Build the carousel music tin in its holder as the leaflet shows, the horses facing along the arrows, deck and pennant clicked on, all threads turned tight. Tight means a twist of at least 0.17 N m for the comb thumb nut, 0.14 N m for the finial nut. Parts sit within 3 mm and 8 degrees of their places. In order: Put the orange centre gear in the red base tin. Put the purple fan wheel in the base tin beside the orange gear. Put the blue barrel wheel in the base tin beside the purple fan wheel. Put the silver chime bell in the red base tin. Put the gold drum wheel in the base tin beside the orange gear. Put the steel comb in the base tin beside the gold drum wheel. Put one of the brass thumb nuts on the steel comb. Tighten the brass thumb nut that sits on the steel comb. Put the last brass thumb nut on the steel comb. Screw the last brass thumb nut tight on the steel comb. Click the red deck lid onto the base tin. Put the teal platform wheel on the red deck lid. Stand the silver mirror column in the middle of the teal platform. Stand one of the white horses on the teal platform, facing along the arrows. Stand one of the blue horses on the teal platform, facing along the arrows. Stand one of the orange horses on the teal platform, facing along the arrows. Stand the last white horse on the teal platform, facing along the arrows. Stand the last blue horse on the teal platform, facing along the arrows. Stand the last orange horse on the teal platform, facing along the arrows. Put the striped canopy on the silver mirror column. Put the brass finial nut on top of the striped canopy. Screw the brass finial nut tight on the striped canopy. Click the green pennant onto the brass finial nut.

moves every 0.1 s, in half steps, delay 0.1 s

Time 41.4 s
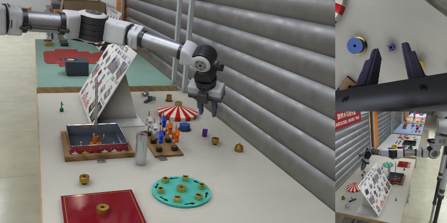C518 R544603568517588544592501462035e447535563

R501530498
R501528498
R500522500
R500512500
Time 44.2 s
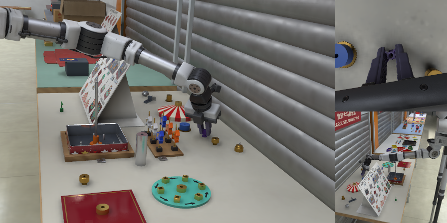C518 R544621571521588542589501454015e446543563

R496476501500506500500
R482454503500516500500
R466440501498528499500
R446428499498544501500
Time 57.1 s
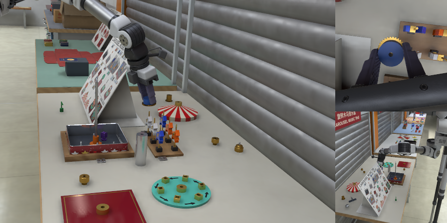C518 R494593569530593520555500416036e402503598

R419506472501562496500e401520533
R419514472501562498500e404528530
R418520468500562500500e413518520
R416526459501562504500
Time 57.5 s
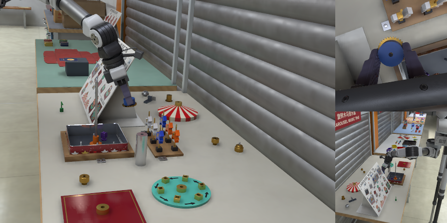C518 R478594564539592506514501401036e383505604

R417532451502560509500
R423538442502558513500
R433544439504552516500
R451548446504538516500
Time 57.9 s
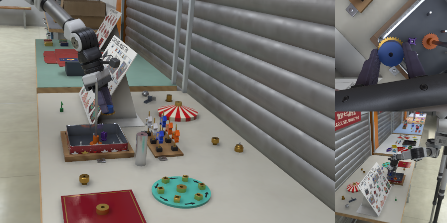C518 R462600555534594492473502404036e374504605

R469546462503524511500
R485536479502512507500
R494524492
R498512499
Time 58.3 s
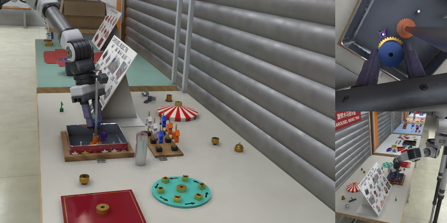C518 R455609546524596489454501411036e381507605

hold
hold
hold
R500502500
R500508500
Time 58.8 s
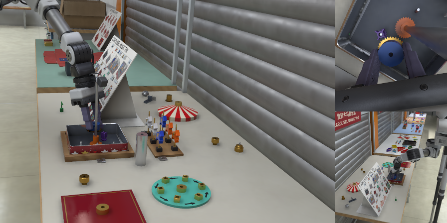C518 R454611546524596489454501411036e381508605

R500516500
R500524500
R502530501
R502530501
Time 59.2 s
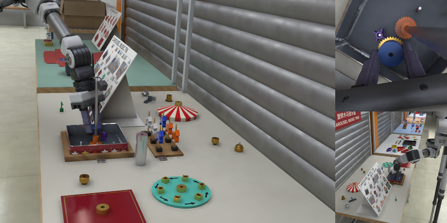C518 R454614546524596489454501411036e382510605

R500524500
R500514500
R500508500
hold
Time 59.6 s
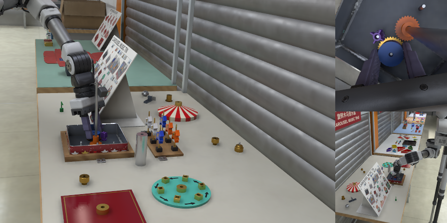C518 R454619546524596489454501411036e384514606

hold
R500500500500500500510
R500500500500500500508
hold
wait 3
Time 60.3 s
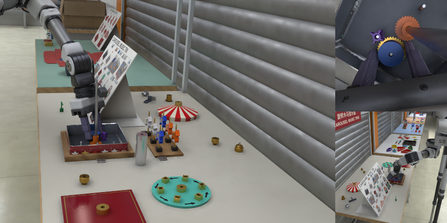C518 R454619546524596489454501411044e384514606

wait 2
R498492499
R498482501
R496462505
R497444512500496500500
R498426522500488500500
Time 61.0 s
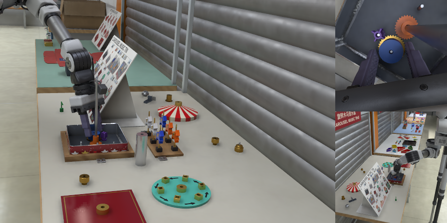C518 R454615546524596489454501411044e382511606

R501416534501482502500e453440488
R506408543501478502500e438472497
R511404553501476504506e432506505
R516404561501474504500e443506502
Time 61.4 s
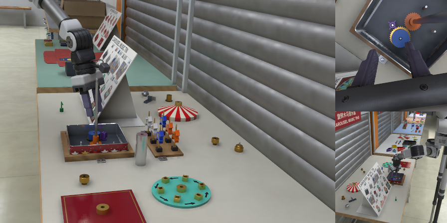C518 R454599552524597492463502407044e373500604

R519406562501474504500e460512501
R525408564503476505500e475504501
R526412566500476506500e489514503
R529416571500476506500e502502501
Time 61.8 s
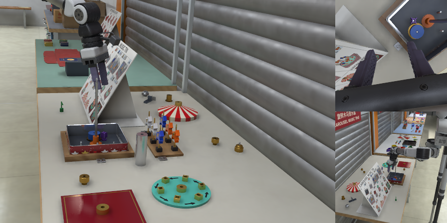C518 R458579565522597497480501402050e364502604

R533418572500476506500e511492499
R537422573502478507500e525500501
R538426576500478506500e531502501
R543434579500476506500
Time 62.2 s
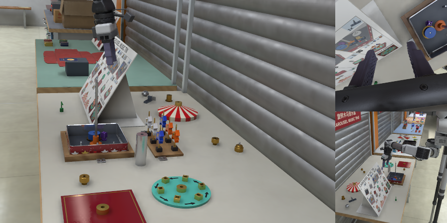C518 R464562579518598500496501400050e366502604

R546436584500474506500e549492498
R548446585500474506500e556506500
R549456587500472506500e559504497
R552470592500470508500
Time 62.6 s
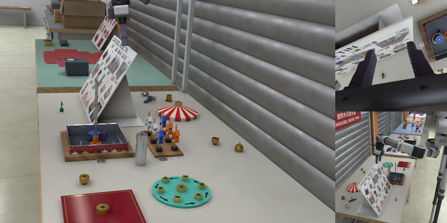C518 R472550595513599502514500401050e375502604

R552482594500466508500
R549502596498464506500
R547520597499462504500
R541542595498460506500
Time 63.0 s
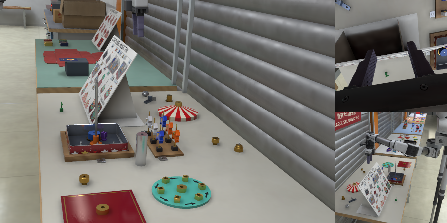C518 R482546613507600502535499406050e389502602

R534560589500460506500
R525576578499464504500
R517584572499466502500
R509590563499470504500
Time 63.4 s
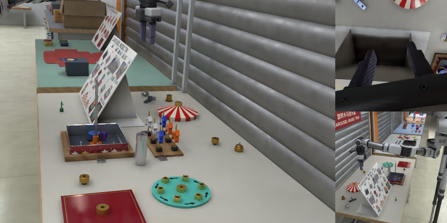C518 R489557631502600501559500419050e403508599

R505588554499476504500
R503570538499482502500
R501546525500488500500
R499522512
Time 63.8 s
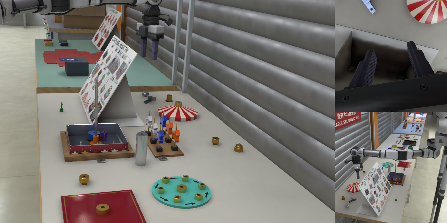C518 R490574641499600499572500431050e411518597

hold
R499500502502500501500
hold
hold
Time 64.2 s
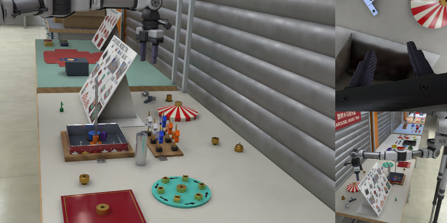C518 R490576643499600499574500433050e412519597

hold
R499490496501492498500
R498476491503484497500
R497452482506468495500
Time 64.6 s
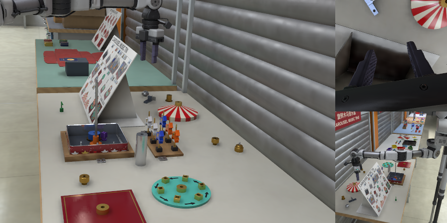C518 R490575642500600500576500435050e411519597

R495432476510456495500
R488416469510446493500
R480410467510442495500
R468416466509440496500
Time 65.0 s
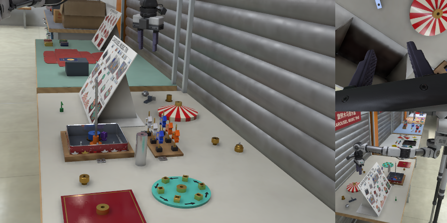C518 R488561637503600507592500461050e403511599

R460424467507440498500
R450440471504442499500
R447452474504448501500
R456470481504460501500
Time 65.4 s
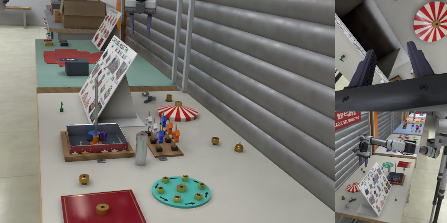C518 R480546631500599514600500501050e394499600

R470482487502474501500
R485492494502486501500
hold
hold
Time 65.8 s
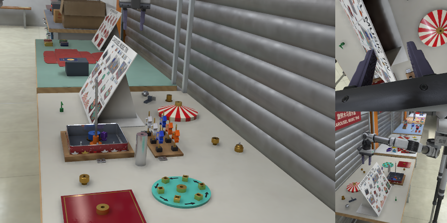C518 R475543629497599516598500518050e388494599

hold
B501502500
B505506500
B511512500
B517519500
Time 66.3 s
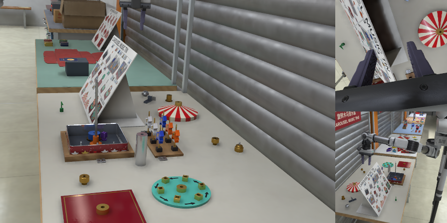C518 R475542630497599516598500518050e388494600

B523525501
B528531501
B533536501
B536540500
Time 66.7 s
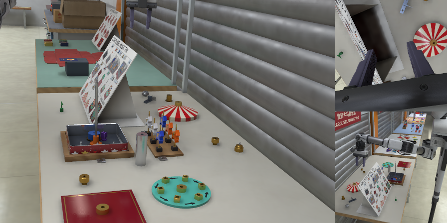C518 R481543643497599516598500518050e394494612

B539542500
B540544501
B541544501
B540544501
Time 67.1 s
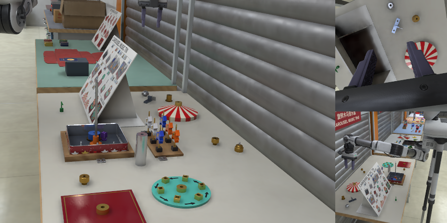C518 R492543668497599516598500518050e406494638

B539543500
B537541501
B534537501
B530533501
